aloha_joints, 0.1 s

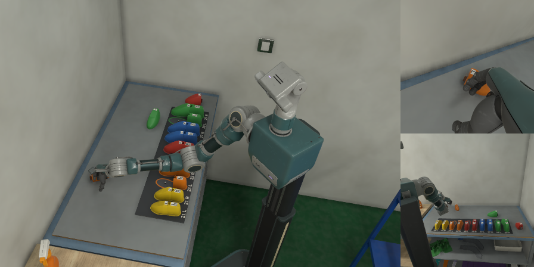R joints 21 24 12 71 -18 -76 89, 549 -533 112, 31 -5 -95, -17 -99 0, 56, tips 15 11 125, 23 82 126, 6 82 125, -10 40 66, -22 39 59. Torso joints 903. Base. Camera 916 614 1519, -46 -57 -68, -81 58 7
[0.371, 0.414, 0.218, 1.233, -0.316, -1.328, 1.557, 0.58, 0.015, 0.011, 0.125, 0.023, 0.082, 0.126, 0.006, 0.082, 0.125, -0.010, 0.040, 0.066, -0.022, 0.039, 0.059, 0.903, 0.000, 0.000, 0.000]

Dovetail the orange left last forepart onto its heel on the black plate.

[0.373, 0.413, 0.216, 1.233, -0.318, -1.329, 1.558, 0.58, 0.015, 0.011, 0.125, 0.023, 0.083, 0.126, 0.006, 0.082, 0.125, -0.010, 0.040, 0.066, -0.022, 0.040, 0.059, 0.903, -0.016, -0.040, 0.001]
